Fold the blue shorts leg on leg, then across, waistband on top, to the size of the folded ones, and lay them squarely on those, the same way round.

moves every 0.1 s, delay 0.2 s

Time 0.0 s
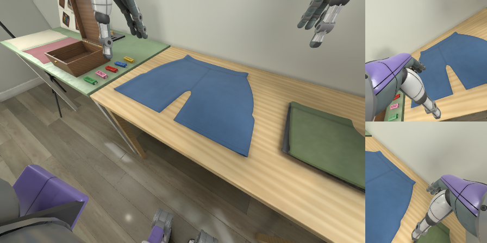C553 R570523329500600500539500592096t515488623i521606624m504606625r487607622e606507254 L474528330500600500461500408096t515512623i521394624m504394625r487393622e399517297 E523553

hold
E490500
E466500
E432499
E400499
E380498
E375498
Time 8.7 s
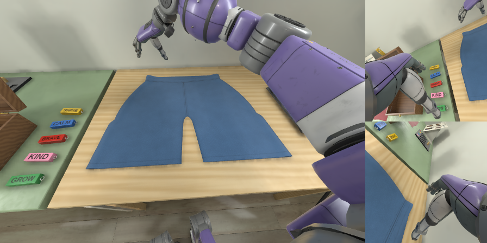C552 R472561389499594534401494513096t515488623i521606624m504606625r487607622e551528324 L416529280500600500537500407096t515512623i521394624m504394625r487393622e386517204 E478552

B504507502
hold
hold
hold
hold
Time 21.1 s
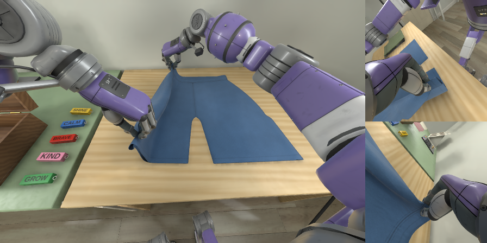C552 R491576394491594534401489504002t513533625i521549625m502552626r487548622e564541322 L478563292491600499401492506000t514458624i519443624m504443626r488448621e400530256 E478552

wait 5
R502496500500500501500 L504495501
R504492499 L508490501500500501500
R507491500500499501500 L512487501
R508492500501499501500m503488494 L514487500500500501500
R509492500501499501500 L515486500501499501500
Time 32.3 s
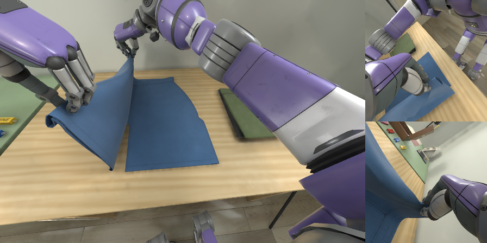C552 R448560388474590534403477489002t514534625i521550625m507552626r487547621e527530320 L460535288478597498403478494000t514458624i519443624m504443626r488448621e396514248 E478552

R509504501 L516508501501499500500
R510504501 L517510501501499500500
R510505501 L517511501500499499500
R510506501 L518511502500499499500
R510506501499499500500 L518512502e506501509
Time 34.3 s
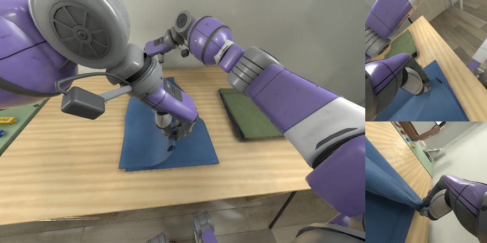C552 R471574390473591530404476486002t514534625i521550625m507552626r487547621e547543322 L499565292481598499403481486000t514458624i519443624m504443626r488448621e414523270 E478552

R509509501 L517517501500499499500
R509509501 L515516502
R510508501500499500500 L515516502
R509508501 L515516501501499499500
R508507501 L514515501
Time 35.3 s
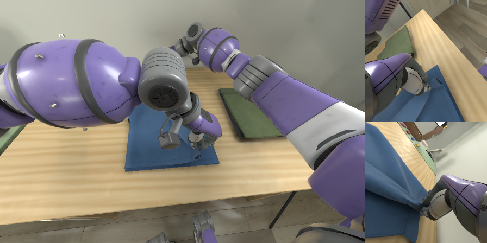C552 R481583391472592528404476484002t514534625i521550625m507552626r487547621e553547322 L516581293482598498403482482000t514458624i519443624m504443626r488448621e427531279 E478552

R504506500 L508511501501499499500e505503502
R503505500 L507511501
R503505501 L506510500
R502502501
R501501500 L501502500
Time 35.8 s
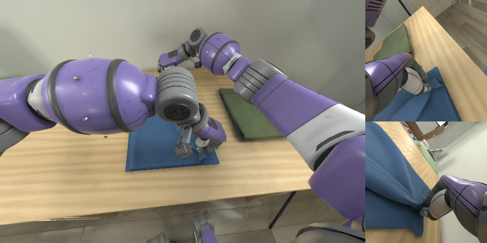C552 R483586391472592528404476484002t514534625i521550625m507552626r487547621e554549321 L520588293483598499403483481000t514458624i519443624m504443626r488448621e431534281 E478552

hold
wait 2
Rt504533486i498481491m498490494r500502501 L500500500499500500500t505473486i501514495m500510495r500498501
Rt502514495i499498498m497502498r500508501 L500500501t503491495i501502499m500500498r500490501
R500500500500500499500t501492500i500518501m498512499r498526502 L500500501500500499500t501513500i501489501m500489499r500487500
R501500500500501498500t501483500i500522500m498517499r499525500 L501500500500500498500t501521501i501485501m500487500r500484500
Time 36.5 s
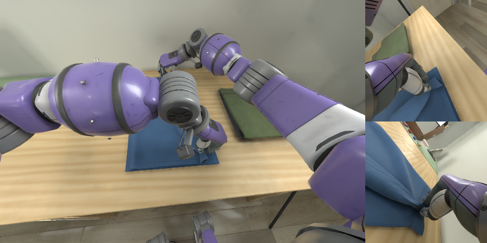C552 R483587392472592528404476484002t514534625i521550626m507553626r487548622e554549321 L521589293483599498403483481000t514458624i520443624m504443626r488447621e432535281 E478552

R502500500500501496500t501480500i500520499m499515499r501517499 L502500500500500497500t500523502i501486501m500487501r500488500
R503500500501501496500t500489500i500512499m499512500 L503501500500500497500t500512501i500493500m500493500
R503499500501501496500t500498500i500504500r501502499 L504501500500500497500t500503500i500499500
R504500500500502496500m500503501e504494502 L504501500501500497500
R504499501500501496500 L504501501501500497500
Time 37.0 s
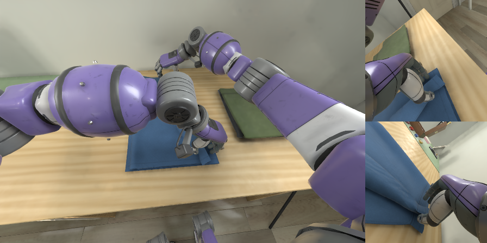C552 R484587392477593528403480485041t515517624i521574625m504572625r487575622e554548321 L522589294487599498403486481037t515479624i521427625m504428625r487428622e431536280 E478552

R505499501500501496500 L505501501500500497500m500501500
R506498500500501496500 L506501501500500497500
R508497500501502496500 L507501500500500497500
R509497500501502496500 L509501500500499496500
R509497501500501496500 L510500501
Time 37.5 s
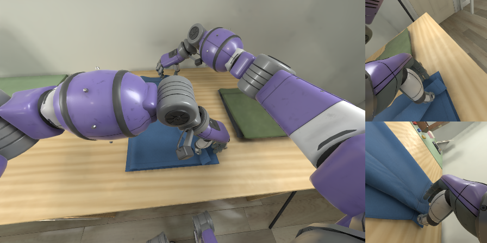C552 R487587392484594529402488487042t515519624i521575626m504576626r488576621e556546322 L524590294492600499402492481036t515479624i521428625m504428625r487427622e431539280 E478552

R510496501 L511500501501500498500
R510496501500500499500 L510500501
R507497501 L507501500
L502500500
R500500500
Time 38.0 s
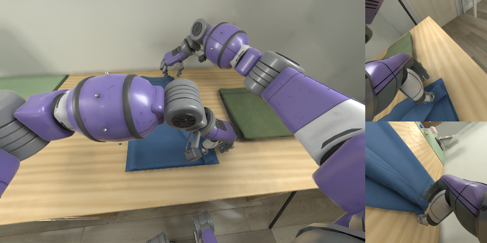C552 R493585392490595530401493489042t515519624i521575626m504575626r488576621e559544322 L530590294497600500402497481036t515479624i521428625m504428625r487427622e434541281 E478552

hold
hold
hold
R503490500500502501500t500498500i500502500m500502500r500502500 L501489502t500503500i500497500m500497500r500497500
R507480500499505501500t500492500i500508500m500508500r500508500 L501479504t500509500i500491500m500491500r500491500
R508477500499506502500t500487500i500513500m500513500r500513500 L495478506500497500500t500514500i500486500m500486500r500487500
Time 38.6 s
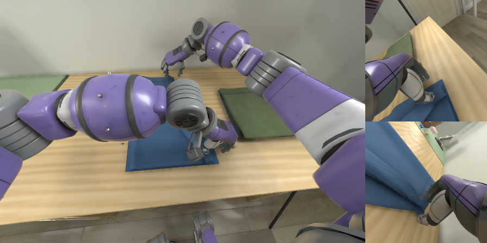C552 R493585392490595530401493489042t515519624i521575626m504575626r488576621e560544322 L530590294497600500402497481036t515479624i521428625m504428625r487427622e434541281 E478552

R508480498498507503500t500483500i500516500m500516500r500516500 L488483508500493499500t500512500i500488500m500488500r500488500
R506486495497508503500t500483500i500517500m500517500r500515500 L482488508500490499500
R506490492496509504500t500483499i500516499m500517500r500514500 L480489509500489499500e480490492
R506493491495509504500t500488498i500511498r500513500 L480489509500488499500
R506493491495509504500m500506499 L480490508500488499500
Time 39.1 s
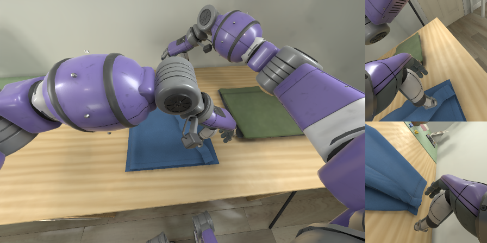C552 R497575391490595529401489501080t515500625i521595626m504595626r488594622e567542321 L526581298498600499404497472066t515493624i521413625m504413625r487412622e430536280 E478552

R506493491496509504500e519497495 L479490509500488499500
R506493491496509504500 L478490509500489499500
R506493492495509505500 L479491509500489500500
R506494491495509504500 L479494509500488500500
R504496489495509503500 L479498510500488500500
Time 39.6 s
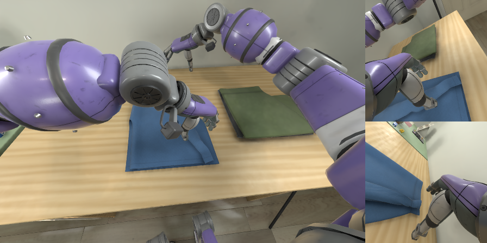C552 R500571386487596523403482519096t515488623i521606624m504606625r487607622e577542319 L515575303500600499412500452067t515494624i521412625m504412625r487412622e420532275 E478552

R501498486495509503500 L478500511500489500500
R499501485495509502500 L479501510500489500500
R499503484495510501500 L479502511500489500500
R498503483494510501500 L478502511500489501500
R497503482494509501500 L478502511500488501500
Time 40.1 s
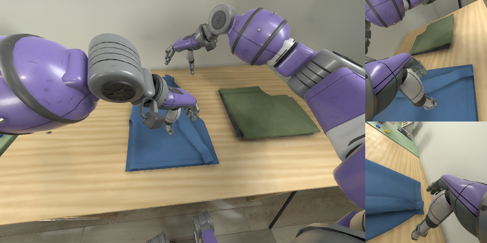C552 R501569380484597517410479537096t515488623i521606624m504606625r487607622e585542316 L503574308501600499425500434067t515494624i521412625m504412625r487412622e413532270 E478552

R497503482494509501500 L478502510501488500500
R498504482494510501500 L478502511500488500500e490498491
R497504482494509501500 L479502511500489500500
R497504482494509501500e505497498 L479502511500489500500
R497503483495509501500 L478501510500488500500
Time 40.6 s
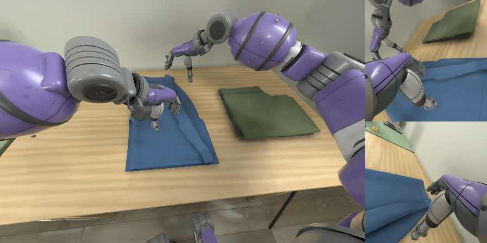C552 R500571370485598509419482555096t515488623i521606624m504606625r488607622e589542313 L491575314500600499441500419067t515494624i521412625m504412625r487412622e408532265 E478552

R498503482495510501500 L477501511500488500500
R498503482494510501500 L478502511500488501500
R497503482494509501500 L478502511500488501500
R497504482494509500500 L479502511500489500500
R497504482494509500500 L478502511500489500500
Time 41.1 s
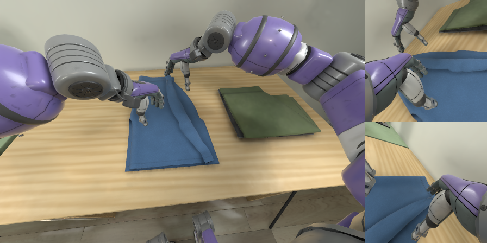C552 R499572360484599502430487570096t515488623i521606624m504606625r488607622e592541312 L480575320500600499460500408067t515494624i521412625m504412625r487412622e404532261 E478552

R496505482495509501500 L478502511500488500500
R494507483496508501500 L478502511501488500500
R491511484497507500500 L480505511500488500500e498499497
R488514484498506500500 L481508512500488500500
R486516484499505500500 L484512513500489501500
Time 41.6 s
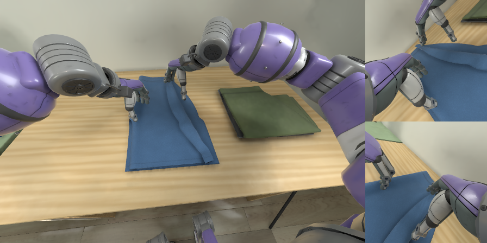C552 R497575350482598495443494582096t515488623i521606624m504606625r488607622e591542312 L468576326501600500481500402067t515494624i521412625m504412625r487412622e401533257 E478552

R487517484499506499500 L486517514500489501500
R487516484499506499500 L488519514500489500500
R487514486500505500500 L489518513500489500500
R492508491 L494510508501493500500
R497503497500501500500 L498504503
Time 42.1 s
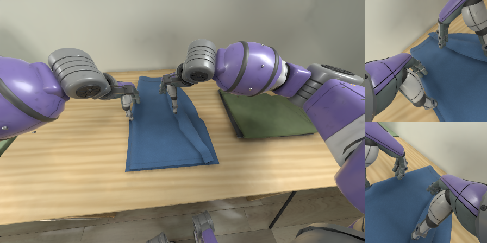C552 R490583341483598495453496588096t515488623i521606624m504606625r488607622e585548314 L459584333501600499502499400067t515494624i521412625m504412625r487412622e402536258 E478552

R500500500
hold
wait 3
L500500500
L502503500
L504506500500500501500
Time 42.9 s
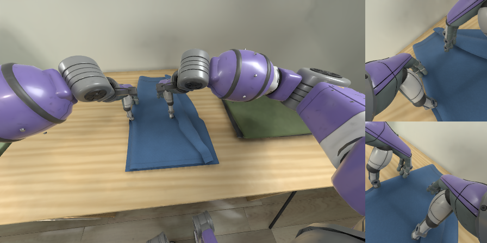C552 R488586339482598496455496589096t515488623i521606624m504606625r488607622e583550314 L458587335501600500508500400067t515494624i521412625m504412625r487412622e403538259 E478552

L505508501
L504508501
L503506500
L501504500
L500504500
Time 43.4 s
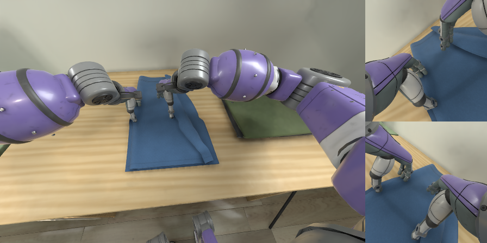C552 R488586339482598496455496589096t515488623i521606624m504606625r488607622e583550314 L459590335500600500508500400067t515494624i521412625m504412625r487412622e404539260 E478552

L500504500
L500504500
hold
L499502500m500499501
L499503499
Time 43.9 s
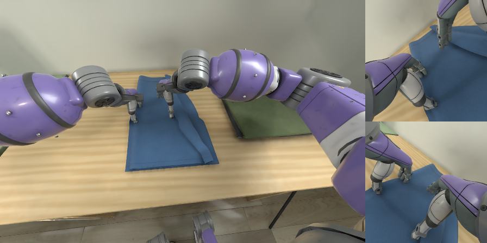C552 R488586339482598496455496589096t515488623i521606624m504606625r488607622e583550315 L460592335500600500508500400067t515494624i521412625m504412625r487412622e405541260 E478552

hold
L499503500
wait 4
R501502501
R502505501 L500504500
R504508502499500499500
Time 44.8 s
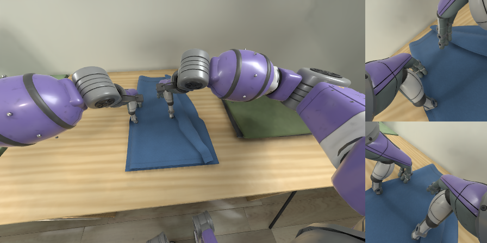C552 R488586339482598496455496589096t515488623i521606624m504606625r488607622e583550315 L460592335500600501508501400067t515494624i521412625m504412625r487412622e404541260 E478552

R504509502
R504507502
R502504501
R500502500
R499502500 L499504499m499498501
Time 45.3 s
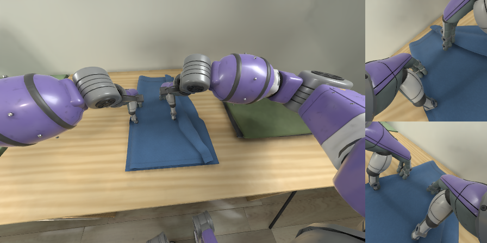C552 R490589340483598495455497589096t515488623i521606624m504606625r488607622e584551314 L460592335499600501508501400067t515495624i521412625m504412625r487412622e405541260 E478552

hold
R500501501
R500501500 Lt500500501
R500501500 Lm500499500
R500501500
R500501501 Lt500502500r500501500
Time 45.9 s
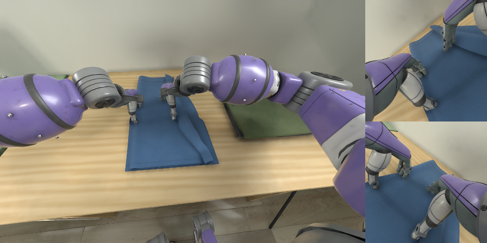C552 R490590340483598495455497589096t515488623i521606624m504606625r488607622e584551313 L460592335500600501508501400067t515494625i521412625m504412625r487412622e404541260 E478552

Lt500496500i500504500m500502500r500506500
Lt501488499i500508500m500504500
Lt501482499i500511500m500506500
Lt501486499m500507500r500503500
Lt500492499i500507499m500508500r500507500
Li500506499m500508500r500509500
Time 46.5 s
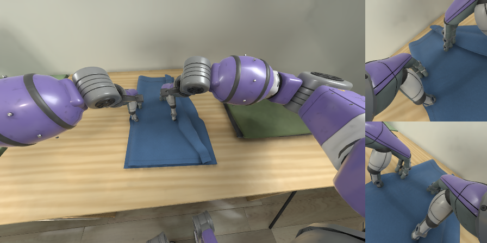C552 R490590340483598495455497589096t515488623i521606624m504606625r488607622e585551313 L460592335500600501508501400050t516483625i521420626m504415625r487417622e404541260 E478552

Lt500499500i500504500m500507500r500508500
Lr500506500
Lt500501500m500504500
Lm500504500r500503500
hold
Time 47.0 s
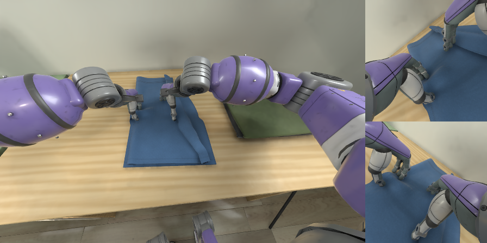C552 R490590340483598495455497589096t515488623i521606624m504606625r488607622e585551313 L460592335500600501508501400041t516480624i521426625m504422625r487428622e404541260 E478552

L500504499
hold
Lt499501500
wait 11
R500502500
R500504500
R500504500
R500504500
R502503501
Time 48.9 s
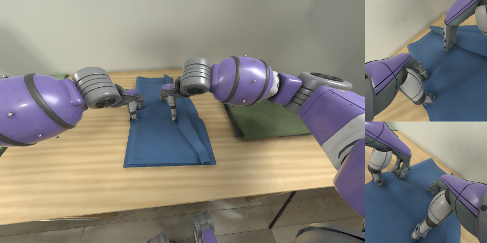C552 R490591340483598495455497589096t515488623i521606624m504606625r488607622e585552313 L460592335500600501508501400041t515481624i521426625m504424625r487431622e405541260 E478552

R506502503
R509502504
R509501503
R508501503
R508501504r499499500
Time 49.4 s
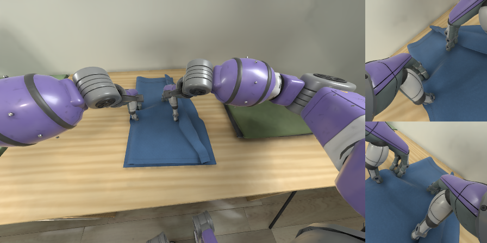C552 R492592341483598495455497589096t515487623i521606624m504607625r488607622e587552312 L460592335500600501508501400041t515481624i521426625m504424625r487431622e405541260 E478552

R509501504m500500501
R509501504t499501500
R508501504m500499501
R509501504m499499500
R509501504
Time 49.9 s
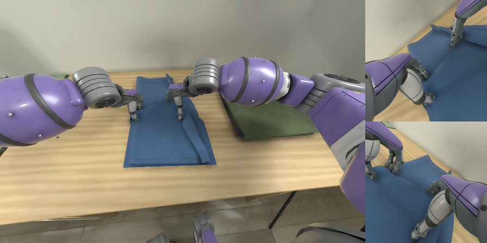C552 R496592343483598495455497589096t516488623i521606624m505607626r488607622e591551310 L460592335500600501508501400041t515481624i521426625m504424625r487431622e405541260 E478552

R509501504m499499500
R509501504t499501500m499499500
R509501504t499502500
R508501504t499502500
R508501504t500503500
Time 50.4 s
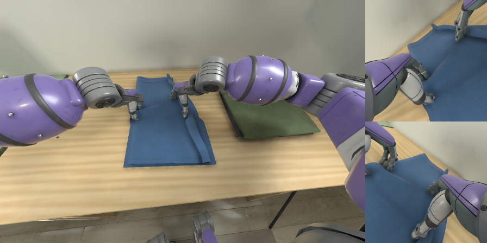C552 R501592345483598495455497589096t515489623i521606624m504606625r488607622e594549308 L460592335500600501508501400041t515481624i521426625m504424625r487431622e405541260 E478552

R508501504
R509501504
R506501502t499501501
R502501501
Lr500501500
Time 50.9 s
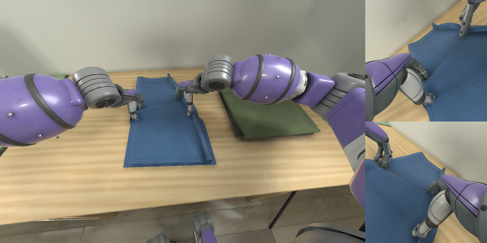C552 R505592346483598495455497589096t516492623i521606624m504606625r488607621e598548306 L460592335500600501508501400041t515481624i521426625m504424625r487431622e405541260 E478552

Rt499500500
hold
hold
hold
hold
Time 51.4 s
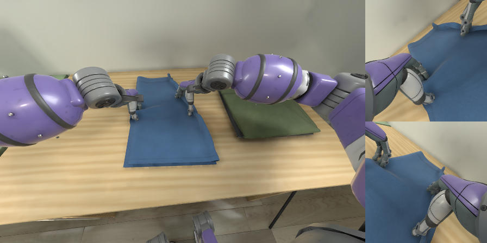C552 R506592347483598495455497589096t516493624i521606624m504606625r488607621e598548306 L460592335500600501508501400041t515481624i521426625m504424625r487431622e405541260 E478552

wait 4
Rm499500499
Rr499499501
Rm499501500
hold
hold
hold
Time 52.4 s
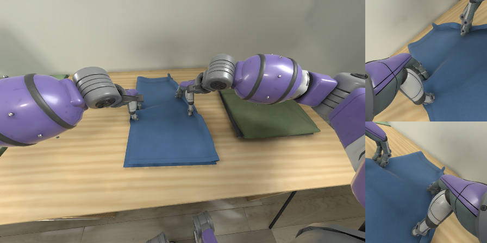C552 R506592347483598495455497589096t516493624i521606624m504606625r488607622e598548306 L460592335500600501508501400041t515481624i521426625m504424625r487431622e405541260 E478552

Rr499499500
hold
hold
Rr499499500
hold
hold
hold
Rm499501500
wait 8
Rm500502500
hold
R501501501
R504501502
R506500503m499501500
R508500504
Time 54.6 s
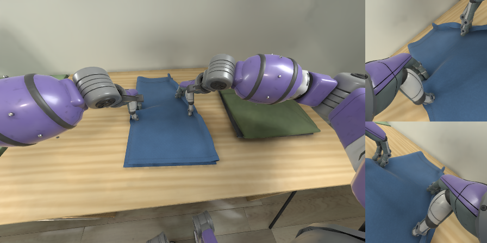C552 R506592347483598495455497589096t516493624i521606624m504607625r487607622e598548306 L460592335500600501508501400041t515481624i521426625m504424625r487431622e405541260 E478552

R509500504
R508501504m499500500r500501500
R508501504r501501500
R509501504
R508500504
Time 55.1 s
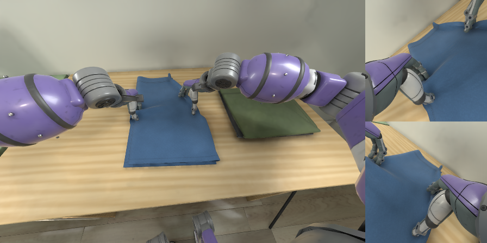C552 R510592348483598495455497589096t516493624i521606624m504607625r487606622e601547304 L460592335500600501508501400041t515481624i521426625m504424625r487431622e405541260 E478552

R508500504
R508500504
R509499503t500496500m500499500
R509498503t500495499
R508496504
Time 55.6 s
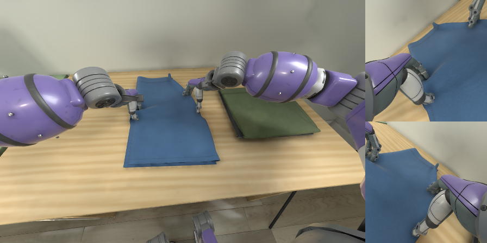C552 R515592350483598495455497589096t515493624i521606624m504607625r487607622e604545302 L460592335500600501508501400041t515481624i521426625m504424625r487431622e405541260 E478552

R506494503
R506491503
R505488502
R504487502
R502489501500499500500
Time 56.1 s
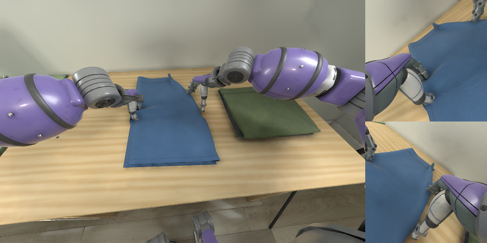C552 R519589352483598495455497589096t515488623i521606624m504606625r488607622e607543300 L460592335500600501508501400041t515481624i521426625m504424625r487431622e405541260 E478552

R500494500
R500498500
hold
hold
hold
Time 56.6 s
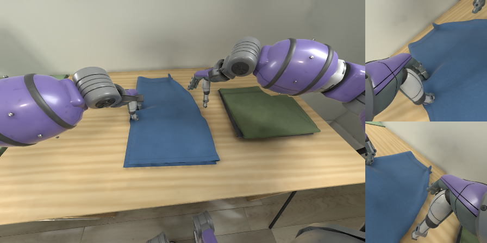C552 R520585352483598495454497589096t515488623i521606624m504606625r488607622e607541300 L460592335500600501508501400041t515481624i521426625m504425625r487431622e405541260 E478552

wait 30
R490496509499504499500t500506502i500498501m500498500r500499500
R481491518497507499500t500513502i500493501m500493500r500493500
R476489522497508499500t500516501i500489501m500488500r500489500 L499505499
R478489520497508499500i500487500m500488500r500489500e471500522
R478489520497508499500t500503500i500490500m500489500r500489500e470497521 L499504499
R477489521497508499500t500502500i500495500m500495500r500496500
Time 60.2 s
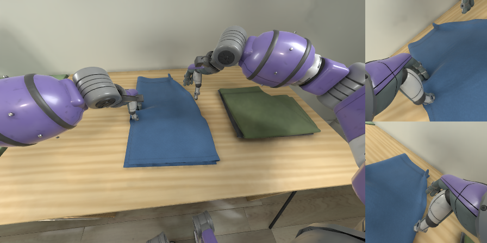C552 R512581359484598492463501593078t515503625i521596625m504597625r488597622e599543307 L460592335500600501508501400041t515481624i521426625m504425625r487432622e405541260 E478552

R477490521498509499500t500504500i500499500m501500500r500496500
R477490520498508499500t500509500i500498500m500501500
R476493519499505499500t500501500m500499500
R474496519t500497500i500499500m500498500
R473499518i500501500m500498500
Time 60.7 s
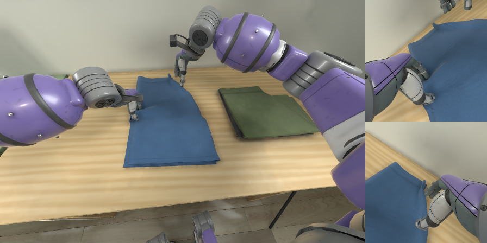C552 R500575370484598489477507597064t515510625i521588625m504591625r488589622e582542317 L460592335500600501508501400041t515481624i521426625m504425625r487432622e404541260 E478552

R472499517500500500500
R473499517
R473500517
R474507515
R477516512
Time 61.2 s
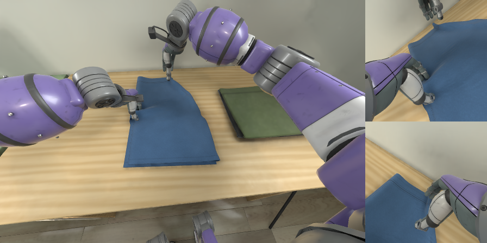C552 R486574379485598489478508597067t515506625i521588625m504588625r488588622e564541322 L460592335500600501508501400041t515481624i521426625m504425625r487432622e404541260 E478552

R486523507e486506500
R496525503e497508499
R503518502
R508509502
R510502501
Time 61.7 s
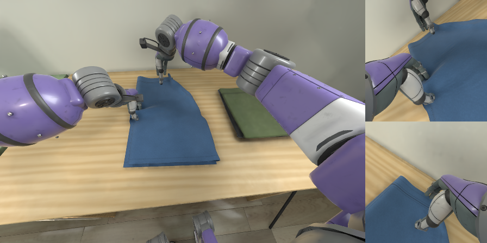C552 R478584383485598489478507597067t515506625i521588625m504588625r488588622e553543323 L460592335500600501508501400041t515481624i521426625m504425625r487432622e404541260 E478552

R510502501
R510503501
R511504501
R510504501
R509505501
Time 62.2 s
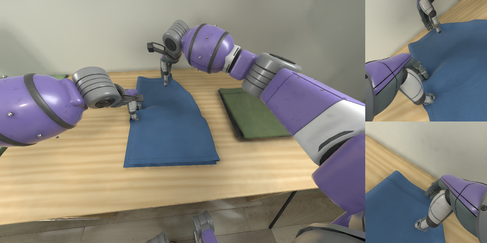C552 R484586384485598490478507597067t515506625i521588625m504588625r488588622e558545322 L460592335500600501508501400041t515481624i521426625m504425625r487432622e404541260 E478552

R507506501
R505506501
R504505501
R503504501
hold
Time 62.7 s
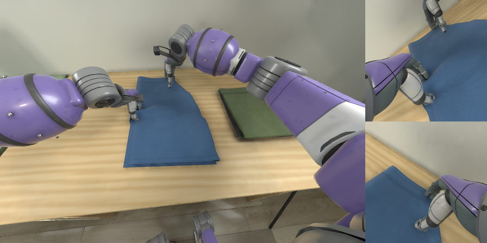C552 R488588384485598489478507597067t515506625i521588625m504588625r488589622e562546321 L460592335500600501508501400041t515481624i521426625m504425625r487432622e404541260 E478552

R501501500
hold
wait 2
R499502500
R499504500
hold
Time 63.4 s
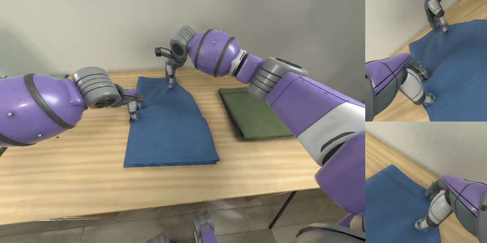C552 R488589384485598490478507597067t515506625i521588625m504588625r488589622e562547321 L460592335500600501508501400041t515481624i521426625m504425625r487432622e404541260 E478552

R500501500
R500496500
R500491500
R500483501
R500478500
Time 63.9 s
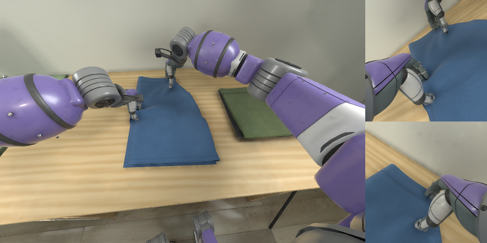C552 R488589384485598490478507597067t515506625i521588625m504588625r488588622e562547321 L460592335500600501508501400040t515481624i521426625m504425625r487432622e404541260 E478552

R503482494501501499500
R506489488501502498500e511493500
R509494483501502497500e516495498
R511497480501502497500e517498497
R512500478502502497500
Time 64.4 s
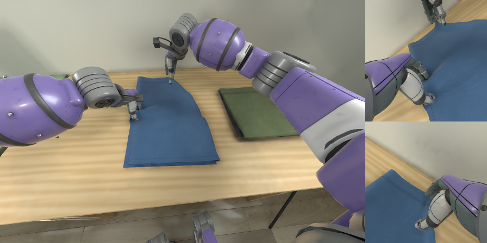C552 R490581382486599491479506598067t515506625i521588625m504588625r488588622e565543321 L460592335500600501508501400040t515481624i521426625m504425625r487432622e404541260 E478552

R512500478502503497500
R512500478501503496500
R511500479501503496500
R511500479501502496500
R511499479501502497500
